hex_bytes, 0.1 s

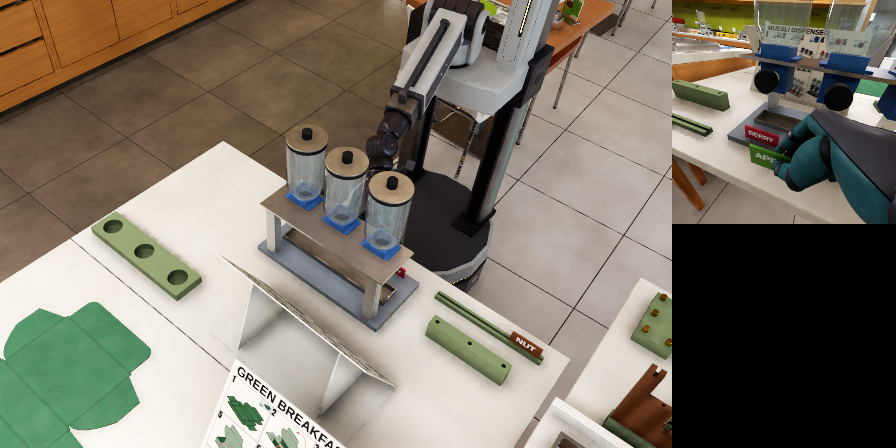R 205 1219 1117, 39 84 -38, -60 -8 -79, 0, tips 15 39 121, 23 55 121, 6 54 123, -8 29 64, -17 31 57. Base. Camera 2067, 4 73 68, 100 -6 0

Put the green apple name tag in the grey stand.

6FD8047647F17EA7EFFFF800800800800800800800800800800800800800800800800800800
